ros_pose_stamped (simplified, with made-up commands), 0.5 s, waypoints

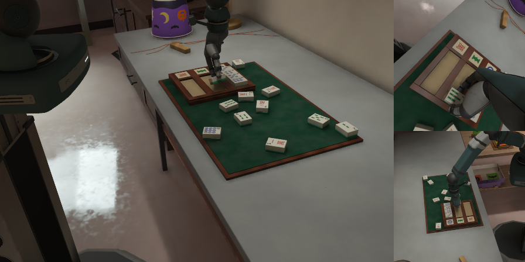R 471 311 935, 16 -59 -79, -23 76 -61, 18, tips 15 23 124, 16 70 125, 7 44 66. Base. Camera 489 -762 1412, -7 84 -53, 100 5 -6
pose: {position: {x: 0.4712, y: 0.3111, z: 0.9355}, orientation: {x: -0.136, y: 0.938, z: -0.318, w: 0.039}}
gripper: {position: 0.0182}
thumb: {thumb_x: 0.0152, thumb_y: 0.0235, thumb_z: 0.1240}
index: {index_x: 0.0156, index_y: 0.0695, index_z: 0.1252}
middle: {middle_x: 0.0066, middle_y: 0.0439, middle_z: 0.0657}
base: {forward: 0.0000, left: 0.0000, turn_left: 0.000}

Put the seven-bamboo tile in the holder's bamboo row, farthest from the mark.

pose: {position: {x: 0.4702, y: 0.3097, z: 0.9215}, orientation: {x: -0.140, y: 0.934, z: -0.328, w: 0.024}}
gripper: {position: 0.0032}
thumb: {thumb_x: 0.0153, thumb_y: 0.0276, thumb_z: 0.1231}
index: {index_x: 0.0161, index_y: 0.0654, index_z: 0.1244}
middle: {middle_x: 0.0066, middle_y: 0.0443, middle_z: 0.0653}
base: {forward: 0.0002, left: 0.0000, turn_left: 0.000}
